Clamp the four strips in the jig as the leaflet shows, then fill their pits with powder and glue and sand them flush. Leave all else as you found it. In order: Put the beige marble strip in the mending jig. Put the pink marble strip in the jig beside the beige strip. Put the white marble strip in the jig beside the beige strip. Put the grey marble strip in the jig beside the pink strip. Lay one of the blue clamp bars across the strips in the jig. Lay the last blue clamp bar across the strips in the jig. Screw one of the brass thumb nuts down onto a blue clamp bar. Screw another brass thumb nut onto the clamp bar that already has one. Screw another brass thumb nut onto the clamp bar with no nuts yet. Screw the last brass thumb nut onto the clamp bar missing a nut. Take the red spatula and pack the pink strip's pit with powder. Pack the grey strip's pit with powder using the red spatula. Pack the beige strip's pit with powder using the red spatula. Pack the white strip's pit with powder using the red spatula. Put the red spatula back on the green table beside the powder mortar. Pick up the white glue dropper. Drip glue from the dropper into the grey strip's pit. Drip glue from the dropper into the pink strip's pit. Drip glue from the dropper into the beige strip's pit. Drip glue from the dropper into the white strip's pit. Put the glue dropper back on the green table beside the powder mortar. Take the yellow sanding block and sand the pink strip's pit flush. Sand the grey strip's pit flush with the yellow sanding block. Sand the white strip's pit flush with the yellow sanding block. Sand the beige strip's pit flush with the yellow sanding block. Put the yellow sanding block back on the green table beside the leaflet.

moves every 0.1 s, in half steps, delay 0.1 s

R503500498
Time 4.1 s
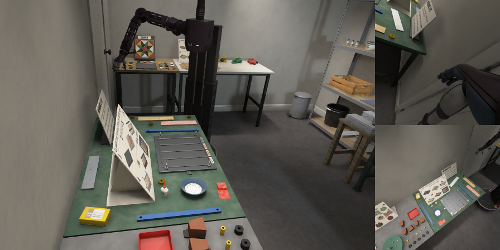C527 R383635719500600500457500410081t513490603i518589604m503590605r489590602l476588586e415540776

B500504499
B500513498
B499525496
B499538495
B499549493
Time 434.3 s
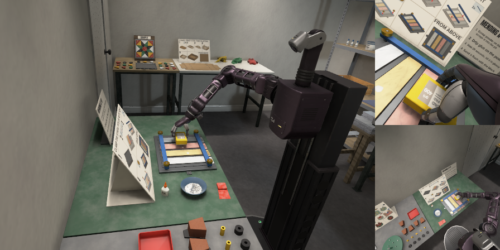C527 R503674548503599483402500481054t513505605i517571605m504571605r489571602l477570591e568596597

hold
R500510500500496500500l500497500
R498518504500494500500
R498520502500494500500
R500516500
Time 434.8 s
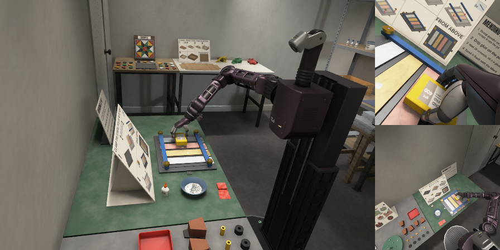C527 R502677549504598483402500478054t512505605i517571605m504571605r489571602l476570591e567596596

hold
hold
hold
hold
hold
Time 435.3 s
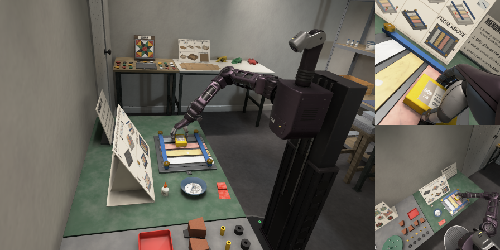C527 R503679549504598483403500477054t512505605i517571605m504571605r489571602l476570591e567597596

R490502495
R465508489
R463512488
R502514496
R550516507
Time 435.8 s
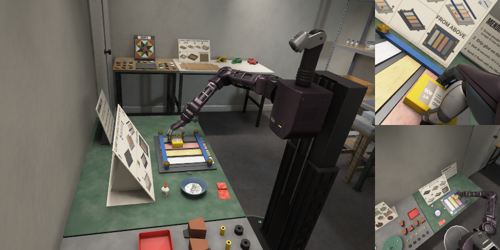C527 R497679547503598483403499478054t512504605i517570605m504571605r489571602l476570591e562597593

R577516513500500498500
R561516512t504541490l501495501
R506516501
R457516490
R429514483
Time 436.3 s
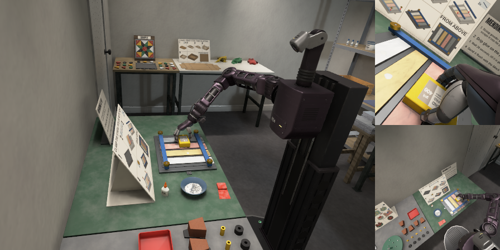C527 R506680549504598483403500477054t515503604i517570605m504570605r489569602l477568592e569599598

R443516486r500495500
R498516500
R551516511
R577516517
R561516514
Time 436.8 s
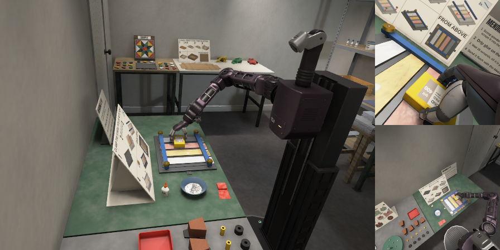C527 R503680548503598482403499477054t517505605i517571605m504570605r489569602l477568592e565599595

R506516503
R457516492
R429516487r501494499
R443516490
R496516502
